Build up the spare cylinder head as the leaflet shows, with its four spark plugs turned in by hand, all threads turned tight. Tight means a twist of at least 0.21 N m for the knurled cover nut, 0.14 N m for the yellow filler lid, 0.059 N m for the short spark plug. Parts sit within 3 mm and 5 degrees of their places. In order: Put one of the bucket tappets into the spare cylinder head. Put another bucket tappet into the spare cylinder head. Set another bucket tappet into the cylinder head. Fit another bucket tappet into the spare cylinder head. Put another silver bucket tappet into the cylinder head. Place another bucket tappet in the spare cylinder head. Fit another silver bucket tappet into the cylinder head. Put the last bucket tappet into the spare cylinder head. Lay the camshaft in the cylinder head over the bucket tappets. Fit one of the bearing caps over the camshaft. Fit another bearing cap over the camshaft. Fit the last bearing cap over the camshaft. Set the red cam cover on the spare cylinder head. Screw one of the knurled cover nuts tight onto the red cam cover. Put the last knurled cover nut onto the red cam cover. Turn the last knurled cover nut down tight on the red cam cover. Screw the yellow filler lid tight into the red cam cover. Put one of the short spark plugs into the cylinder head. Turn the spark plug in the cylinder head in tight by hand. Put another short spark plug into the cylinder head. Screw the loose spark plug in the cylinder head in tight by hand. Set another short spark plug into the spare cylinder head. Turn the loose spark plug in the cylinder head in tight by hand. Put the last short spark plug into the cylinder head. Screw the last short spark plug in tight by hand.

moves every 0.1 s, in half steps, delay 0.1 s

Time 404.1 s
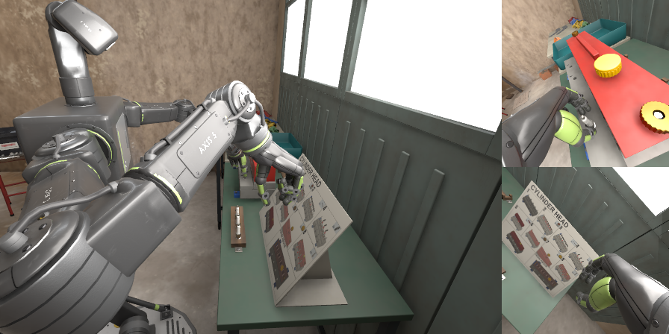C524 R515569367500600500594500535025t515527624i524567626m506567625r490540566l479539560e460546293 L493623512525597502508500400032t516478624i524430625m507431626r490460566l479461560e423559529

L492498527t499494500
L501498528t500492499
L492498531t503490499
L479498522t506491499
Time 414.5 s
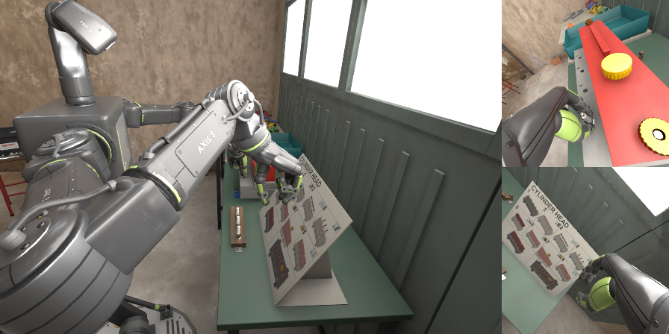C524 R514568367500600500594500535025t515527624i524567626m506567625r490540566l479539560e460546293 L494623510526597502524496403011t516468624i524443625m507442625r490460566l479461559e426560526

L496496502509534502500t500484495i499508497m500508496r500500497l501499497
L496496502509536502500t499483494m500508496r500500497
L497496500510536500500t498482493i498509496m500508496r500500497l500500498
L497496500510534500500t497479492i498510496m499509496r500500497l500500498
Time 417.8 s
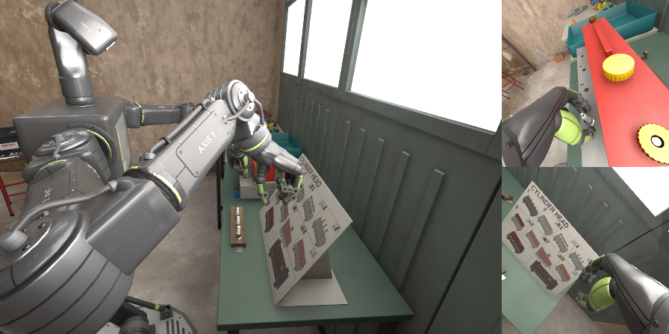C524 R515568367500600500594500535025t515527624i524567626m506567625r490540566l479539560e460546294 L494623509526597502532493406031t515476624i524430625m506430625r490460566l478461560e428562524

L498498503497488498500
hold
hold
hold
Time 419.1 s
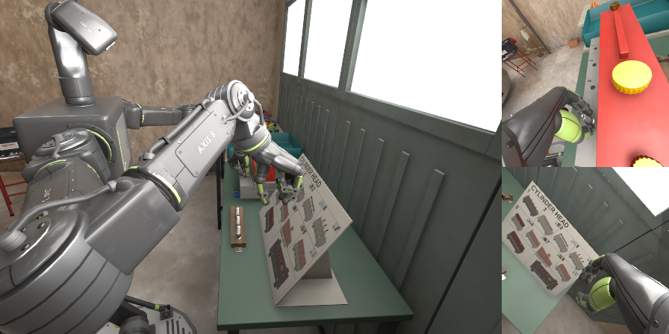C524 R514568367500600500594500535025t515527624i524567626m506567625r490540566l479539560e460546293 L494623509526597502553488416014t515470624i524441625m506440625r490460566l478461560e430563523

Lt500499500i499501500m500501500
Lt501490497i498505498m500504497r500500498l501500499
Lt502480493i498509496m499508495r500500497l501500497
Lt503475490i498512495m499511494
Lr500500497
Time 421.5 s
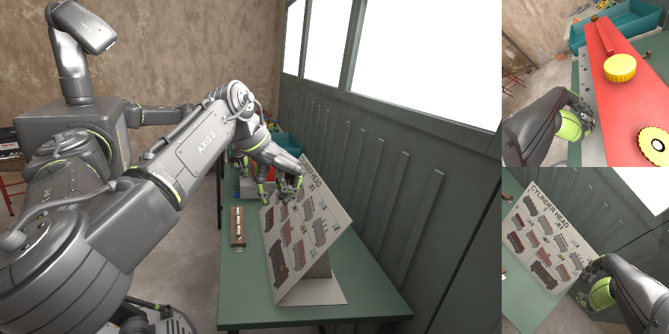C524 R514568367500600500594500535025t515527624i524567626m506567625r490540566l479539560e460546293 L494623509525597502535493406010t517468624i524442626m506443625r490457556l478459551e428562525

Lt500505500i500495500m500494500
Lt499512500i500487500m500485500r500502504l500500503
Lt499509500i499488499m500486500r500501503l500501503
Lt499505500m500491500r500502507l501502506
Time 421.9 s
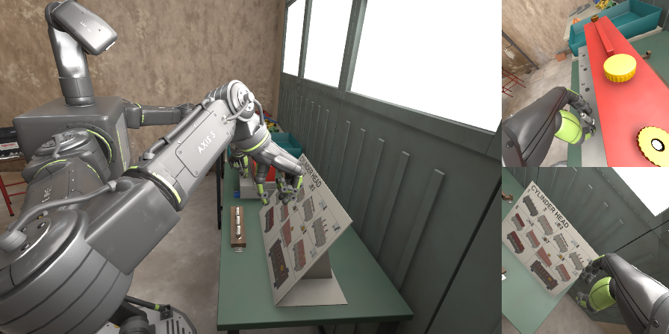C524 R514568367500600500594500535025t515527624i524567626m506567625r490540566l479539560e460546293 L494623509525597502535493406027t516476624i524434626m506433625r490458558l478459552e428562525

Li500498500m500498500r500500504l500501503
Lr500500504
Lr500500502l500500502
Lr500500502
L499492502r500500502
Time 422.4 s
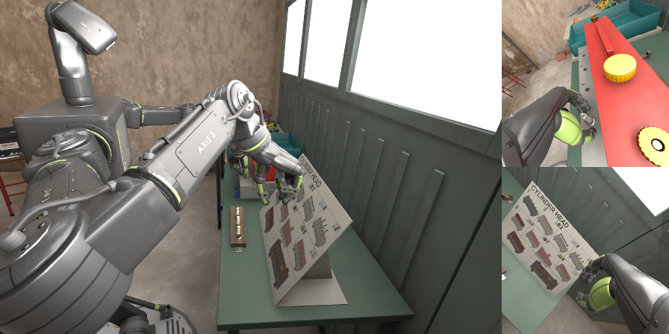C524 R514568367500600500594500535025t515527624i524567626m506567625r490540566l479539560e460546293 L494623509525597502535493406035t516478624i524429626m506428625r490459563l478460556e428562525

L499468502500502500500r500500502l500500502
L497440500500506500500r500501501
L495418494501516498500r500501501
L495412484503526500500l501501501e493454510
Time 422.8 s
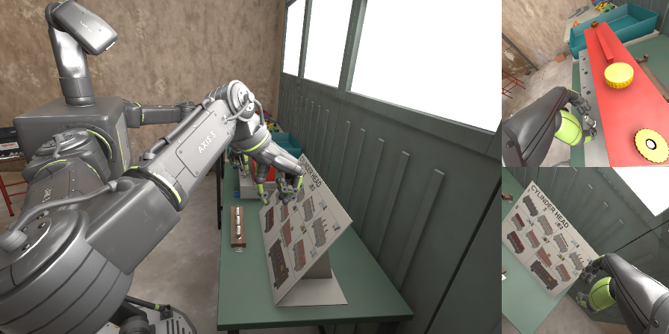C524 R514569367500600500594500535025t515527624i524567626m506567625r490540566l479539560e460546293 L494616509525597502533493406034t516478624i524429626m506428625r490459566l478460559e427559526

L492440451503530500500e507464498
L492472421503532500500e522478484
L491490403503532500500e533480473
L490494400503530500500e540480467
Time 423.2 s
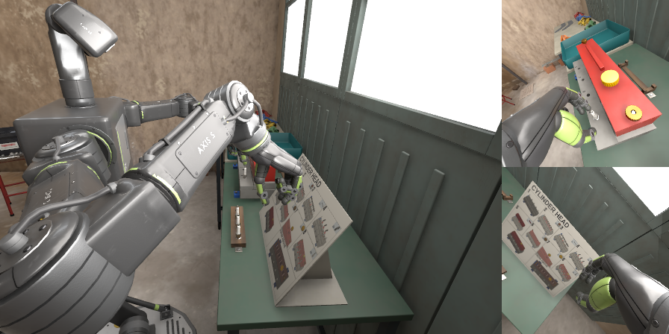C524 R514569367500600500594500535025t515527624i524567626m506567625r490540566l479539560e460547294 L492604499525597498512495401034t516478624i524429626m506428625r490460566l479461560e428552526

Re498498499 L489500399503530500500e542476461
L489500399503532500500e543474457
L487500400503530500500e542486454
L489498399502530497500e542490451
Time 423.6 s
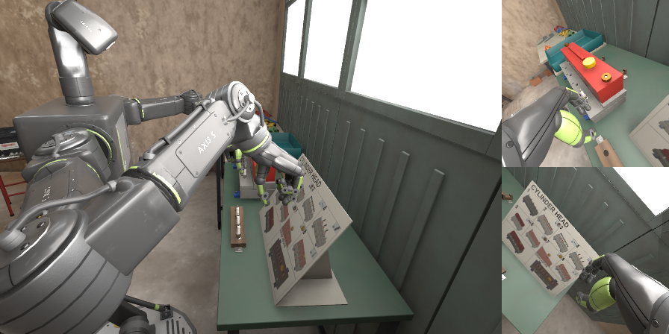C524 R514569367500600500594500535025t515527624i524567626m506567625r490540566l479539560e460546293 L491604477525597495489498401034t516478624i524429626m506428625r490460566l479461560e437547518

L489514409504532498500
L491532426503534500500
L494560448501534498500
L495582474502534497500
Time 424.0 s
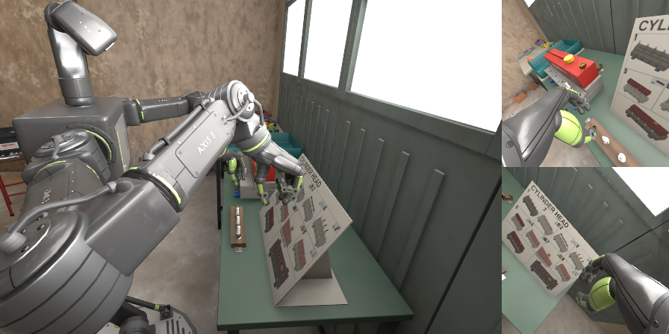C524 R514568367500600500594500535025t515527624i524567626m506567625r490540566l479539560e460546294 L489607457524597492465501406034t516478624i524429626m506428625r490460566l479461560e445547507

L496592492502530497500
L497592500501524498500
L499574502501514498500
L499554502500506497500
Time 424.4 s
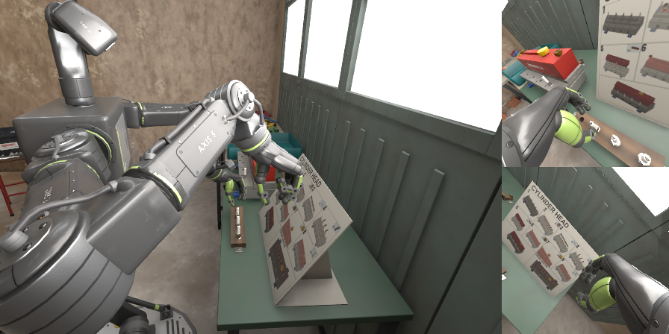C524 R514568367500600500594500535025t515527624i524567626m506567625r490540566l479539560e460546294 L489626453523597488445503417034t516478624i524429626m506428625r490460566l479461560e445558507

L497526500498502499500
hold
L499498502
hold
Lt499496500i500506499m500504500
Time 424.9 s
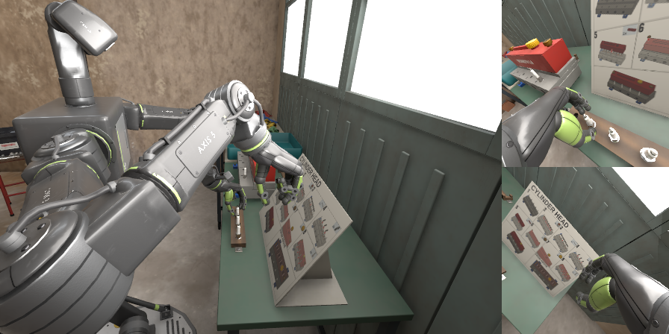C524 R514568367500600500594500535025t515527624i524567626m506567625r490540566l479539560e460546294 L489634453524596487442503418034t516478624i524429626m506428625r490460566l479461560e444563507

L497504500i500506499
L497510500t500496500i500506500m500504500
L497518500t500496500i500504500m500504500
L499522502t500496500i500503500m500504500
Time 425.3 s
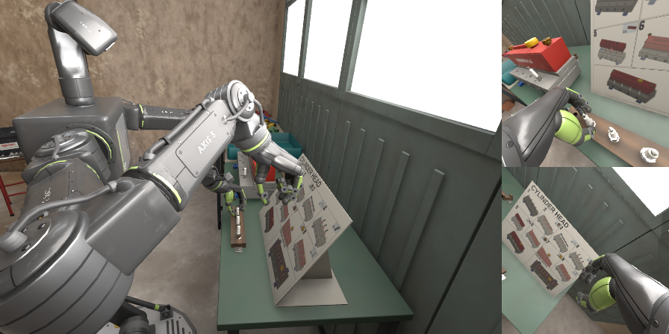C524 R514569367500600500594500535025t515527624i524567626m506567625r490540566l479539560e460546294 L489635453524596487443503418026t515475624i524435625m506432625r490460566l479461560e444564507

L499516502i500505500m500504500
Lt500496500m500504500
Lt500496500i500504500m500504500
Lt500496500i499505500m500504500
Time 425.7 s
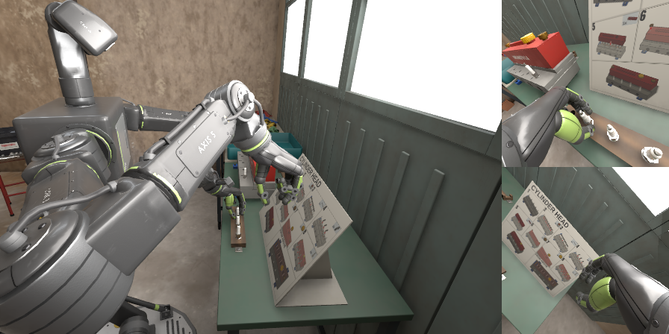C524 R514569367500600500594500535025t515527624i524567626m506567625r490540566l479539560e460546294 L489639453524596487443503418017t515471624i524439625m506437625r490460566l479461560e444566506

Lt500496500i499505500m500504500
Lt500501500i500501500m500504500
Lt500497499i500501499m500501500
Lt501490497i499504498m500502498r500500498l500499498
